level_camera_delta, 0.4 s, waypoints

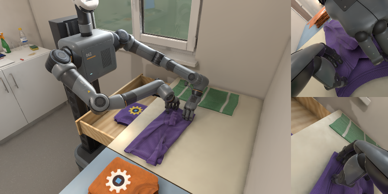R 144 759 953, 0 100 1, 55 -1 84, 38, tips 17 19 123, 26 74 125, 6 74 125, -15 74 121. L 245 759 891, 0 100 0, 54 0 84, 37, tips 17 -20 124, 26 -74 125, 6 -73 124, -15 -74 121. Base. Camera 911, -1 57 82, 100 2 0

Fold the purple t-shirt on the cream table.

R500503500500500500499t500500500i500500499m500500500r500500500 L517503490501500500501t500500500i500500500m500499500r500500500 B500500500
